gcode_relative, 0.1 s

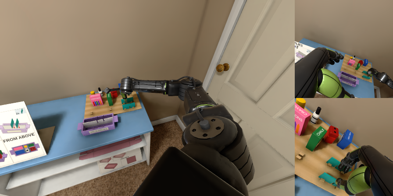R 560 -418 874, 5 -3 -100, 83 -55 6, 18, tips 15 30 124, 24 64 125, 7 63 125, -9 40 66, -21 39 60. L 440 81 1376, -12 -77 -62, -99 7 11, 96, tips 15 12 123, 21 -106 124, 4 -106 125, -13 -107 122, -28 -104 102. Base. Head -50 43. Camera 76 -65 1417, 47 -57 -68, -77 -64 0

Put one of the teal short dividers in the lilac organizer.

T1 G91 G1 X0.0 Y0.0 Z0.0 A0.0 B0.0 C0.0 S18.9
